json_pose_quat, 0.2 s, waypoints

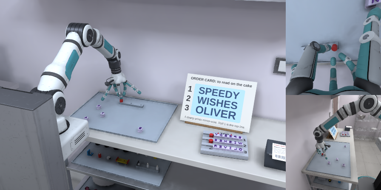R 716 15 59, 2 -14 -99, 91 42 -4, 31, tips 0 -24 146, 109 -35 132, 14 19 146, -14 19 146, -113 -37 129. Base. Camera -716 -707 860, 83 34 -45, 37 -93 -2
{"arm": {"position": [0.716, 0.015, 0.059], "rotation": [0.044, 0.538, 0.840, -0.054], "gripper": 0.031, "thumb": [0.000, -0.024, 0.146], "index": [0.109, -0.035, 0.132], "middle": [0.014, 0.019, 0.146], "ring": [-0.014, 0.019, 0.146], "little": [-0.113, -0.037, 0.129]}, "base": [0.000, 0.000, 0.000]}

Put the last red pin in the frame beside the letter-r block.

{"arm": {"position": [0.715, 0.014, 0.057], "gripper": 0.032, "index": [0.113, -0.036, 0.129], "little": [-0.113, -0.036, 0.129]}}
